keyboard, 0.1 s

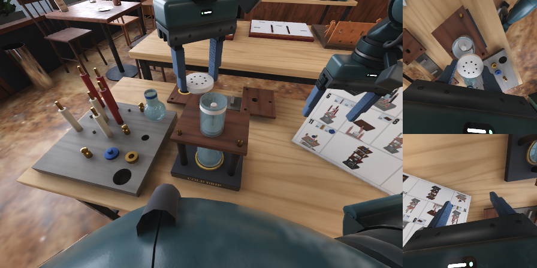R 296 253 283, -1 100 -1, -99 -1 15, 88. L -6 164 280, -1 100 0, -86 -1 -50, 57. Base. Head -11 49. Camera 1174, 0 76 65, 100 0 0

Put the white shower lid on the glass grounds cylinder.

L> d6 w2 x4
